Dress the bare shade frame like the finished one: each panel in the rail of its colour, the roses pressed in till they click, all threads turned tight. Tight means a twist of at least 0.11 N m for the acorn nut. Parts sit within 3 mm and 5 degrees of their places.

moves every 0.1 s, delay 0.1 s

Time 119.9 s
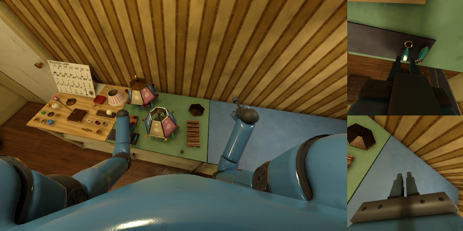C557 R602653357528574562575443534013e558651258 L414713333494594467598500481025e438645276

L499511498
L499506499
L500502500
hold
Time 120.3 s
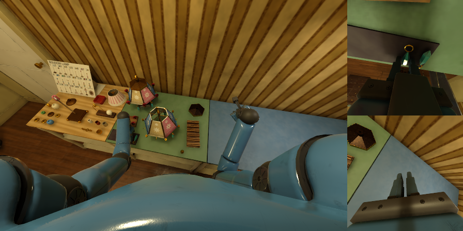C557 R602653357528574562575443534013e558651258 L414717333494594467598500481025e438645277

L500500500500500500487
hold
L500499500
hold
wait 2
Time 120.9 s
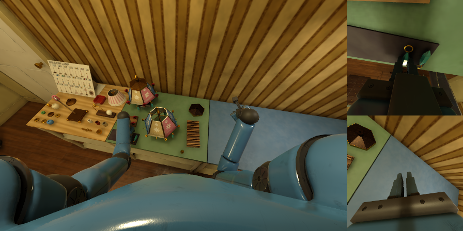C557 R602653357528574562575443534013e558651258 L414717333494594467598500481017e438645277

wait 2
L500489500
L501480501501502499500
L503481504506507493500
L505487506511512487500
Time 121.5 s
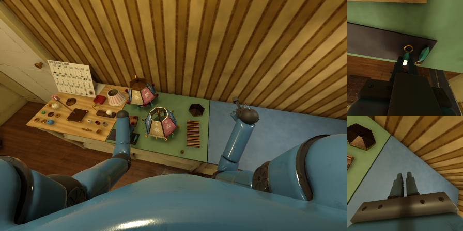C557 R602653357528574562575443534013e558651258 L414713333494594468598500480017e438645275

L507493509514515484500
L509498509516516483500
L509499509517517483500
L510498508517517483500
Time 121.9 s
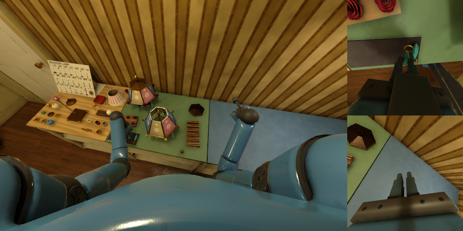C557 R602653357528573562575443534013e558651258 L417709337511599487590485458017e437647269

L511496507517517483500
L512496506517517484500
L513495505518516484500
L514495504519516484500
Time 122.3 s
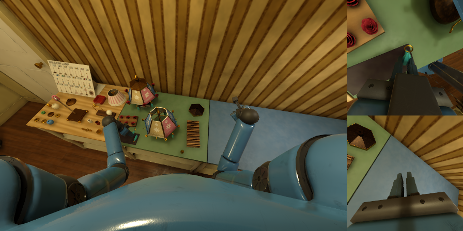C557 R602653357528574562575443534013e558651258 L421708339532595504573479435017e436648264

L514494503519516485500
L513492502519515485500
L513491501519514485500
L514491500517513487500
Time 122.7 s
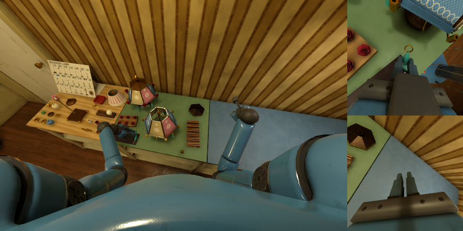C557 R602653357528574562575443534013e558651258 L428705341558579520547488413017e435649262

L515495502512509491500
L516500504507505495500
L511501503503502497500
hold
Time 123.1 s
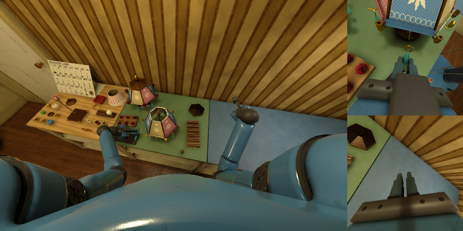C557 R602653357528573562575443534013e558651258 L435703342572565525533500406017e435649262

L500499500500500500500
hold
L501500500
L507503502
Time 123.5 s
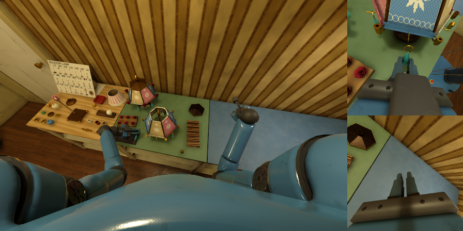C557 R602653357528574562575443534013e558651258 L436703343573564525533500405017e435649262

L513505504500501501500
L514505505
L512504504
L509504503
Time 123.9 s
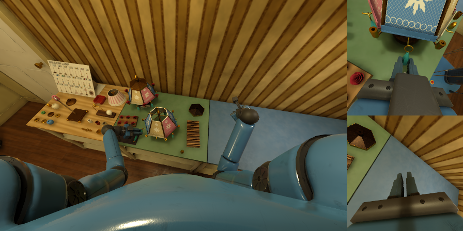C557 R602653357528574562575443534013e558651258 L440705344572565524532500405017e436649262

L505505502
L502503501
hold
hold
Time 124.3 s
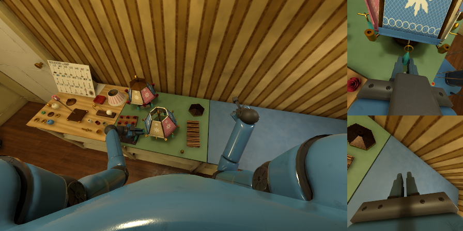C557 R602653357528573562575443534013e558651258 L443706345573564525532500405017e436649262

L500501500500500500513
hold
hold
hold
hold
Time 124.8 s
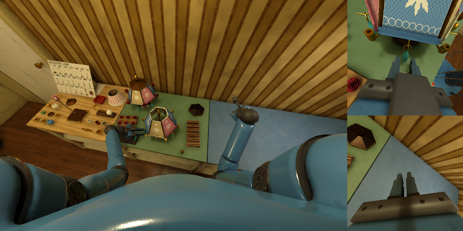C557 R602653357528574562575443534013e558651258 L443707345573564525532500405030e436649262

hold
hold
hold
hold
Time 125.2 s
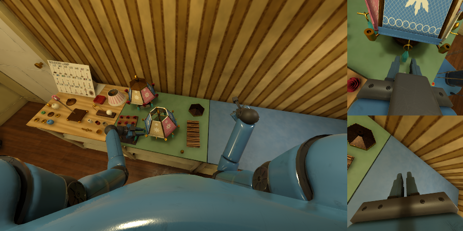C557 R602653357528574562575443534013e558651258 L443707345573564524532500405030e436649262

L491495497
L482490494499499500500
L478487492497495499500
L480487493494491497500
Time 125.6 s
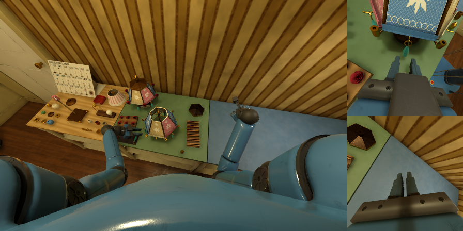C557 R602653357528574562575443534013e558651258 L439705344572564525532500405030e435649262

L487490496490485493500
L493493499486479491500
L497496500484476490500
L500497501484476489495
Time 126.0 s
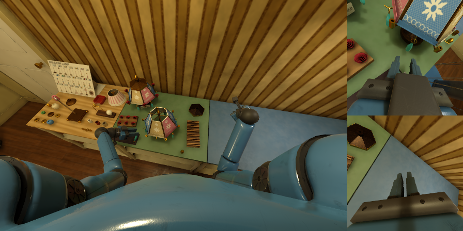C557 R602653357528573562575443534013e558651258 L432700342572562532552483416030e435649259

L500497502484476488500
L500497501485476488500
L499498501485476488500
L499499501485476488500
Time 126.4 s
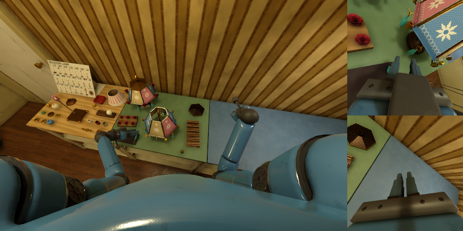C557 R602653357528574562575443534013e558651258 L432699342568558545573452452025e439651254

L498499501484476488500
L497499501484476488500
L497499500485476488500
L497499500486476487500
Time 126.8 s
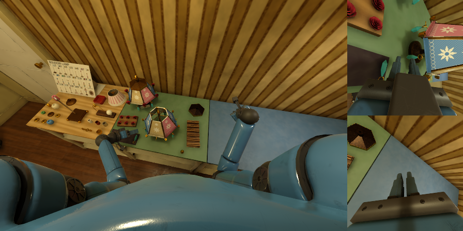C557 R602653357528574562575443534013e558651258 L431698343560558554572431494025e442651248

L497499500485476487500
L496499500485476487500
L497500499486476487500
L497500498486476486500
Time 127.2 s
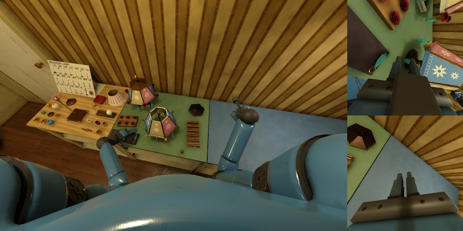C557 R602653357528573562575443534013e558651258 L430698343552560561556422529025e446652243

L497500498486476486500
L497501499486476486500
L497502498487476486500
L496502498487475486500
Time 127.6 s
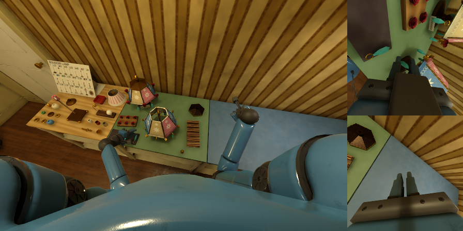C557 R602653357528573562575443534013e558651258 L428698342540564565518425563025e449652239

L496502497487475486500
L497502497488475487500
L497503497488475487500
L497504497489474486500
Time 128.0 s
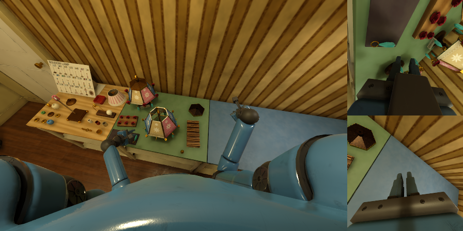C557 R602653357528574562575443534013e558651258 L427699341530569566481437575025e451651235

L497503497489474486500
L498503496488475486500
L499503496488475486500
L499502495489475486500
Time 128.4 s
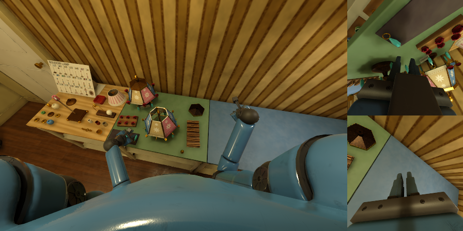C557 R602653357528573562575443534013e558651258 L426701340520576562437461567025e452651233

L499502495489474486500
L500502495489474486500
L500504496489475487500
L500506497490477489500
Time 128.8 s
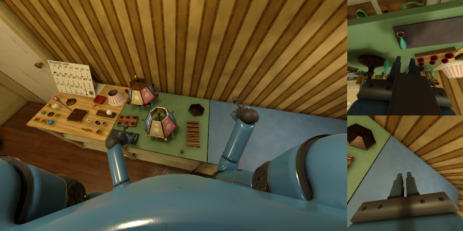C557 R602653357528573562575443534013e558651258 L425702338513582555410487541025e451651233

L500510499493482492500
L500512500495489495500
L500508500498495498500
hold
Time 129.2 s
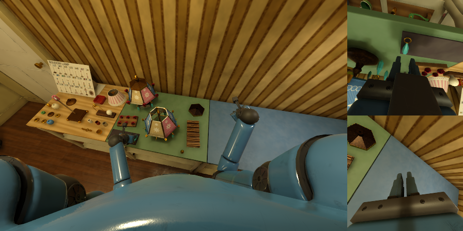C557 R602653357528574562575443534013e558651258 L425707337510586549402500520025e450651234

L500500500500500500500
hold
L500501501
L501507503
L503513505499501500500
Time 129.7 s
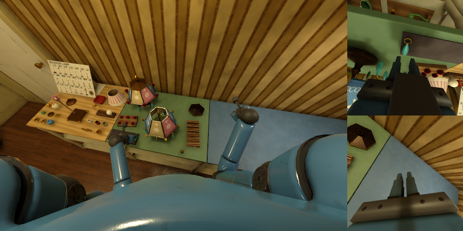C557 R602653357528573562575443534013e558651258 L425707337510586549402500520025e450651235

L503515505
L502514504
L501513503
L500511502
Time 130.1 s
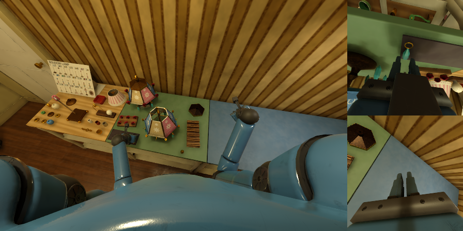C557 R602653357528574562575443534013e558651258 L427713339510587548402500521025e449652237

L500507501
hold
hold
L500499499500500500487
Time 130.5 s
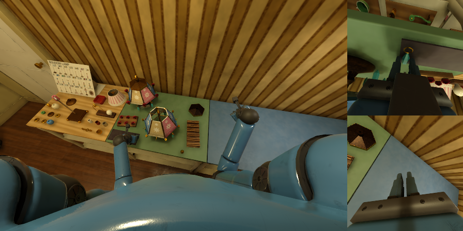C557 R602653357528574562575443534013e558651258 L427717340510587549402500521025e448652238

hold
hold
hold
hold
hold
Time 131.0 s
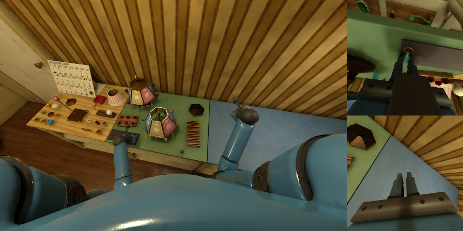C557 R602653357528574562575443534013e558651258 L426716340510587549402500521017e449652238

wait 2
L501489500500501501500
L502479499501503503500
L504482497502509509500
L507491496503516516500
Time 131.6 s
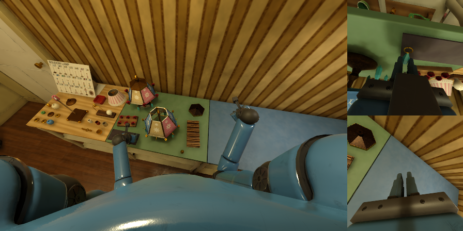C557 R602653357528574562575443534013e558651258 L427711339509587549403496524017e449651236

L508498495503520521500
L509502494503521522500
L509502494504522521500
L509502494504522521500
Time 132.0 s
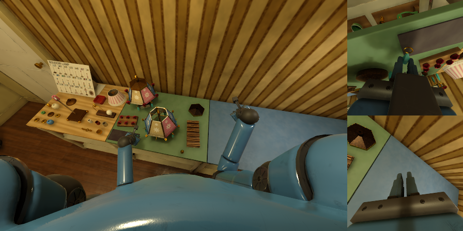C557 R602653357528574562575443534013e558651258 L430710338498586551417470547017e450651230

L509501494503522521500
L509500493503522520500
L510500493504522520500
L510500492503522521500
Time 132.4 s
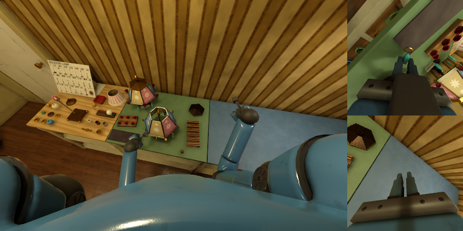C557 R602653357528574562575443534013e558651258 L435711334490580559456443570017e449650223

L510499491503522521500
L511498491503522521500
L513498491503522521500
L514497491503522520500
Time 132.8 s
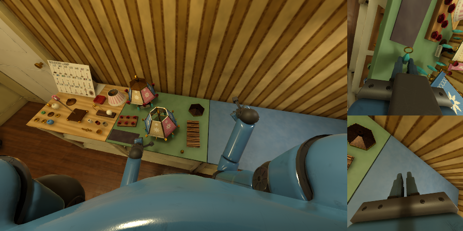C557 R602653357528574562575443534013e558651258 L440710331485573566502433574017e446647215

L514497491504523520500
L514497491504523520500
L515496491504523520500
L516495490504523520500
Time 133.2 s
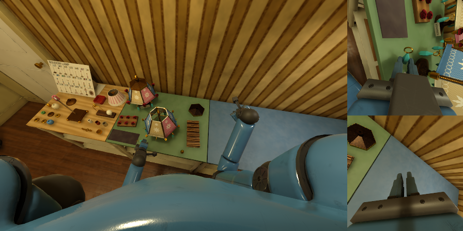C557 R602653357528574562575443534013e558651258 L446709327489565575547437562017e442645209

L516495490504522520500
L516494490504522520500
L517494489504523520500
L518494489505523520500
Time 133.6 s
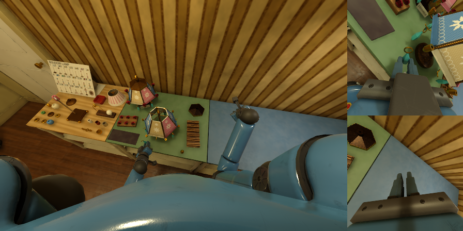C557 R602653357528574562575443534013e558651258 L453706322497558581582455536017e437642204

L519495488505522520500
L520495488505522520500
L521496490506522519500
L520497493506520517500
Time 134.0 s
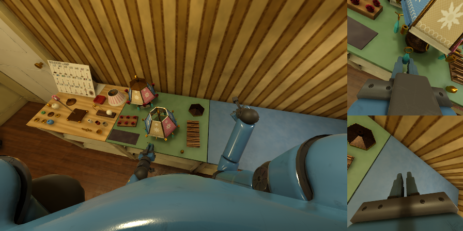C557 R602653357528573562575443534013e558651258 L462704317508552585598482502017e430640201

L517500499504515513500
L512503505502510508500
L507502505501505503500
hold
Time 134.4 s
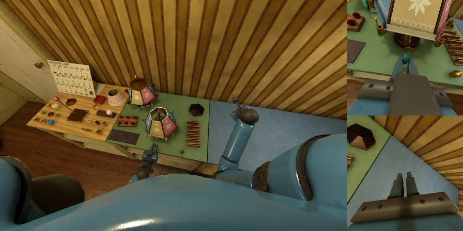C557 R602653357528574562575443534013e558651258 L468704318517550585598500481017e428640202

hold
hold
L501502508
L503504516501500501500
L503505517
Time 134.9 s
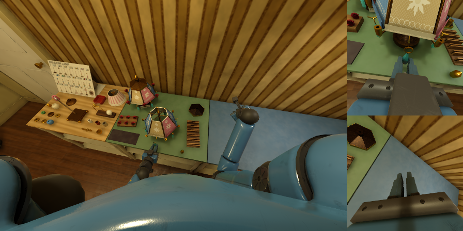C557 R602653357528573562575443534013e558651259 L469705319517550585598499481017e429641203

L502505514
L502505510
L502505506
L501503503
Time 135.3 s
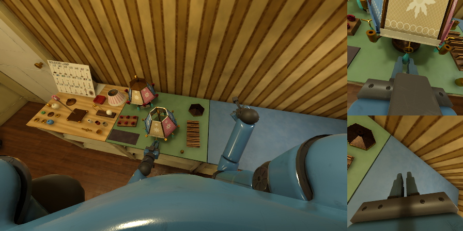C557 R602653357528574562575443534013e558651258 L470707325517549586598500481017e433644208

hold
hold
L500501500499500500513
hold
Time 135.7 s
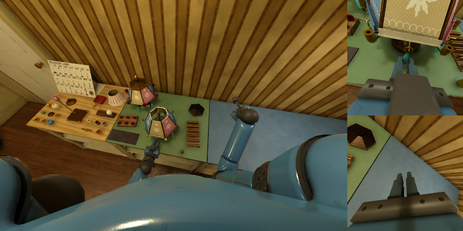C557 R602653357528573562575443534013e558651258 L470708326517549586598500481017e433644209

hold
hold
hold
hold
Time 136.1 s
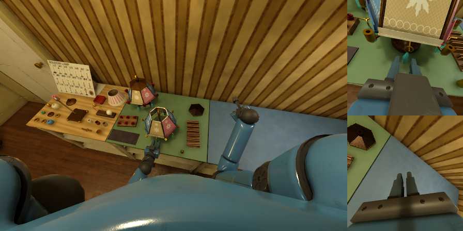C557 R602653357528574562575443534013e558651258 L470708326517549585598500480030e433644209

hold
L498495490
L495490481500499500500
L490489479499496499500
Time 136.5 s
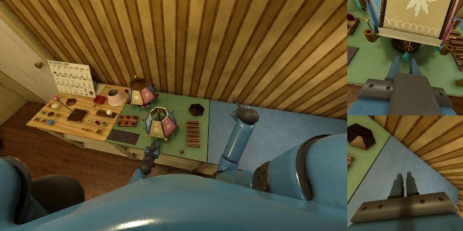C557 R602653357528574562575443534013e558651258 L470708326517549585598500481030e432644208

L483491482498492498500
L470499495495484497500
L459507508492476496516
L454509516491472494500
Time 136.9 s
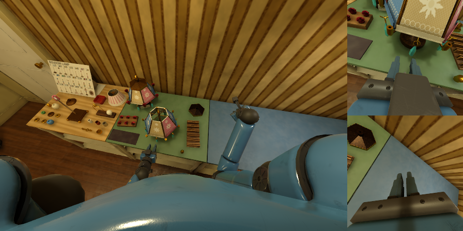C557 R602653357528573562575443534013e558651259 L462704318507553585600497494030e429640202

L452507520491472493500
L450504522491473492500
L450501524492474492500
L451500527491475491500
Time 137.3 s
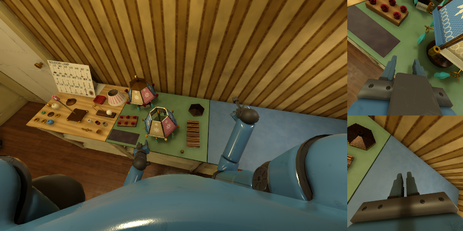C557 R602653357528574562575443534013e558651258 L444707324483563576595490530046e441644207

L454500529490476490500
L457499532488478488500
L461498534486479486500
L467495536485479484500
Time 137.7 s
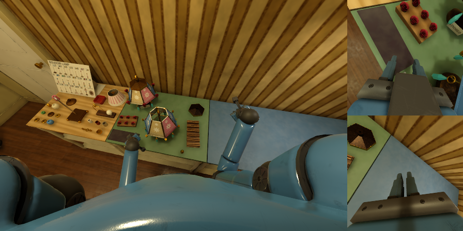C557 R602653357528573562575443534013e558651258 L421708338468578554572483567046e448651228

L474493537485480483500
L480493539486479484500
L485495538485479485500
L484494533484482485500
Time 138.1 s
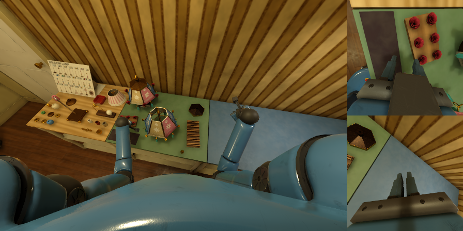C557 R602653357528573562575443534013e558651258 L409705354478594526543486589046e442650262

L482492527485486484500
L486497517490491487500
L491505509494495492500
L496506503497498496500
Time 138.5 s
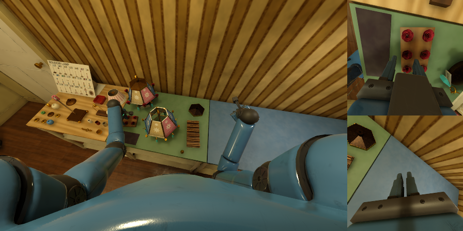C557 R602653357527574562575443534013e558651258 L403703366494600504522498598046e430637289

hold
hold
hold
L501507501
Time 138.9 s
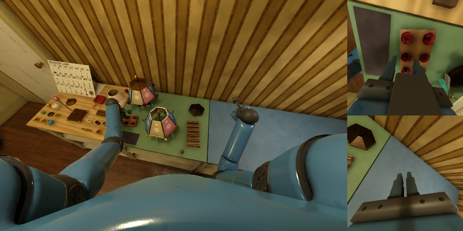C557 R602653357528573562575443534013e558651258 L401705367500600499519501598046e428634293

L501514502501501500500
L501515501
L501514500
L500512500
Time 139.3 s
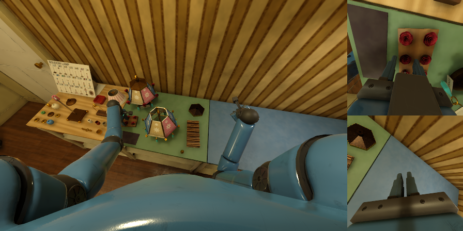C557 R602653357528574562575443534013e558651258 L402710367500600500520500598046e428633294

L500510500
L500506500
hold
hold
